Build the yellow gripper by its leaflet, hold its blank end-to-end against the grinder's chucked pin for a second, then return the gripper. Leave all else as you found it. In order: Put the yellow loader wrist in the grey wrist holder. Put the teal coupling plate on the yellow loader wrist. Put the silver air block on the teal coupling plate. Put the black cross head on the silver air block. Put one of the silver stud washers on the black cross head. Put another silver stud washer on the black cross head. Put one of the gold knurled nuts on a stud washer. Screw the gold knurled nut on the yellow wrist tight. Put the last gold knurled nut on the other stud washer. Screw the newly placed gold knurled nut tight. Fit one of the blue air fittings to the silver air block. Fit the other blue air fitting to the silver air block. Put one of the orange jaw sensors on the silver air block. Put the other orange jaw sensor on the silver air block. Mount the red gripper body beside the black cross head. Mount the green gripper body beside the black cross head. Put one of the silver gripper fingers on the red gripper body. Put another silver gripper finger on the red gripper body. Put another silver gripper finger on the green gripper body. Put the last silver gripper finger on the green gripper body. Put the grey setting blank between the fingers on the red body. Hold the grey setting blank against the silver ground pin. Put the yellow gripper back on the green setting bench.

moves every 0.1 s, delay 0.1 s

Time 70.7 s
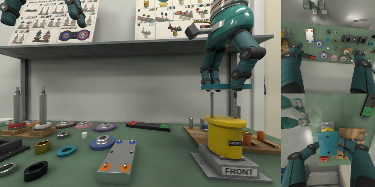C500 R546495300497600502508498600043t500470645i512530647m488530647e615440268 L449461298500600500400500502126t500575645i512426647m488426647e388427262 E502500

R500501500
hold
R500502500
R500503500
R500505500
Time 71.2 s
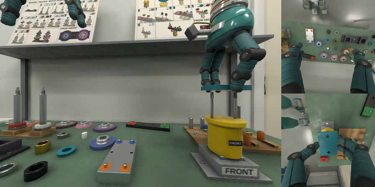C500 R546496300497600502508499600043t500470645i512530647m488530647e615440268 L449461298500600500400500502126t500575645i512426647m488426647e388427262 E502500

R500505500
R500505500
R500505500
R500506499
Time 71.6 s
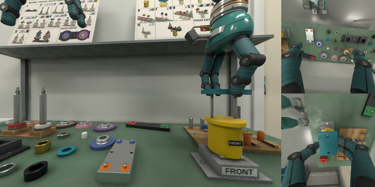C500 R546498300497600502508499600043t500470645i512530647m488530647e615441268 L449461298500600500400500502126t500575645i512426647m488426647e388427262 E502500

R500506500
R500505500
R500505500
R500505500
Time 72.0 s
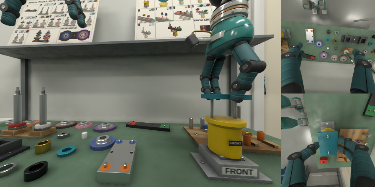C500 R546501300497600502508499600043t500470645i512530647m488530647e615442268 L449461298500600500400500502126t500575645i512426647m488426647e388427262 E502500

R500505500
R500505500
R500505500
R500506500
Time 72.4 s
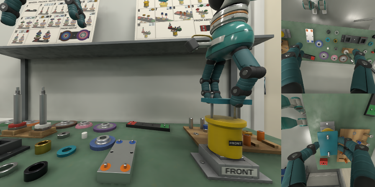C500 R546503300497600502508499600043t500470645i512530647m488530647e615443269 L449461298500600500400500502126t500575645i512426647m488426647e388427262 E502500

R500506500
R500505500e499499500
R500505500e499499500
R500505500
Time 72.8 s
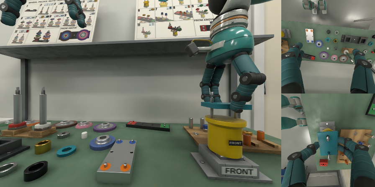C500 R546506300497600502508499600043t500470645i512530647m488530647e615443269 L449461298500600500400500502126t500575645i512426647m488426647e388427262 E502500

R500505500
R500505500
R500505500
R500506500
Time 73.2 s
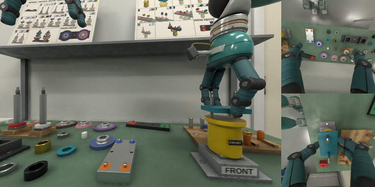C500 R546508300497600502508499600043t500470645i512530647m488530647e615444269 L449461298500600500400500502126t500575645i512426647m488426647e388427262 E502500

R500506500
R500505500
R500505500
R500505500
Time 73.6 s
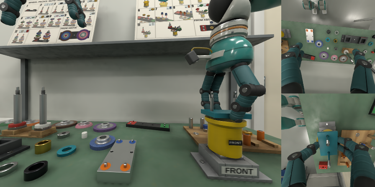C500 R546510300497600502508498600043t500470645i512530647m488530646e615445270 L449461298500600500400500502126t500575645i512426647m488426647e388427262 E502500

R500500500
hold
hold
hold
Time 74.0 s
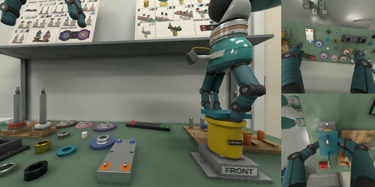C500 R546510300497600502508498600043t500470645i512530647m488530647e615445270 L449461298500600500400500502126t500575645i512426647m488426647e388427262 E502500

hold
R500500500
Rt500509498i500493499m500493499 L501502500t500494500i500506500m500506500
Rt500502500i500498500m500498500 L504506501t500488500i500512500m500512500
R500499500t500499500i500501500m500501500 L508514501t500488500i500512500m500512500
Rt500498500i500502500m500503500 L515526502t500490500i500511500m500511500
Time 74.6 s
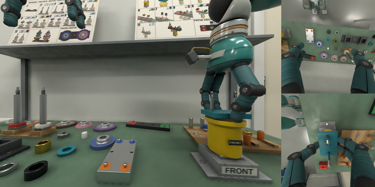C500 R546510300497600502508498600044t500469645i512530647m488530647e615445270 L449462298500600500400500502119t500569646i512432647m488432647e388427263 E502500

Rt500497500i500504500m500504500 L522536504t500493500i500511500m500511500
L528544505t500495500i500511500m500511500e512504517
R500498500 L531549504500501500500t500495500i500511500m500511500e515504520
R500494500t500498500 L532552504t500494500i500510500m500510500e518507524
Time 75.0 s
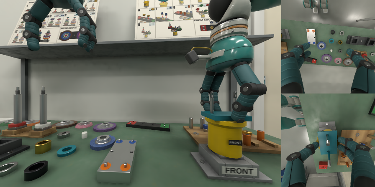C500 R546509300497600502508499600051t500466645i512534647m488534647e616445270 L460479300499600500400499502092t500557646i512448647m488448647e394429271 E502500

R500488500 L532552505t500492500i500504500m500504500e521509526
R500483499 L531552505500501499500t500492500i500503500m500503500e523512527
R502478499t500499500 L531551505t500502500e526513527
R507477498 L532551505t500494500i500509499m500509499
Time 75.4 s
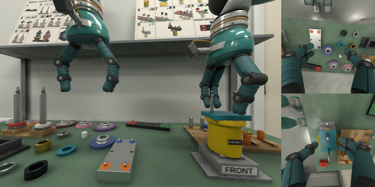C500 R546505300497600502508499600053t500465645i512534647m488535647e615443269 L472499301499600500400499504079t500550646i512454647m488454647e401433280 E502500

R515478496 L531550505t500497500i500501500m500501500
R527478492500500499500 L527544504t500495499
R537477488 L522537503t500498499
R544478485499500499500 L516525502e517511511
